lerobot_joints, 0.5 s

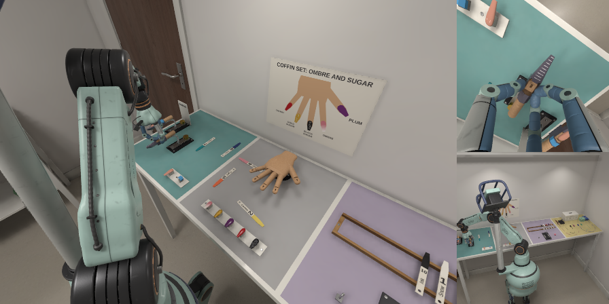R joints -60 34 78 -16 68 -26, 291 468 933, 4 -12 -99, -3 99 -12, 12, tips 0 -21 146, 5 8 141, -6 8 141. Torso joints 202. Base. Camera 22 -243 1449, 51 55 -66, 69 -72 -6
{"j1.pos": -59.9, "j2.pos": 34.3, "j3.pos": 78.2, "j4.pos": -15.5, "j5.pos": 67.9, "j6.pos": -25.5, "grip.pos": 8, "thumb_x.pos": 0.0, "thumb_y.pos": -21.4, "thumb_z.pos": 146.5, "index_x.pos": 4.9, "index_y.pos": 8.3, "index_z.pos": 141.3, "middle_x.pos": -6.0, "middle_y.pos": 8.3, "middle_z.pos": 141.4, "t1.pos": 202.2, "forward.pos": 0.0, "left.pos": 0.0, "turn_left.pos": 0.0}

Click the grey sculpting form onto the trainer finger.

{"j1.pos": -59.8, "j2.pos": 34.3, "j3.pos": 78.3, "j4.pos": -15.5, "j5.pos": 67.8, "j6.pos": -25.5, "grip.pos": 7, "thumb_x.pos": 0.0, "thumb_y.pos": 7.5, "thumb_z.pos": 129.5, "index_x.pos": -14.1, "index_y.pos": -8.7, "index_z.pos": 124.3, "middle_x.pos": 13.0, "middle_y.pos": -7.7, "middle_z.pos": 125.3, "t1.pos": 202.2, "forward.pos": 0.0, "left.pos": -0.1, "turn_left.pos": 0.0}
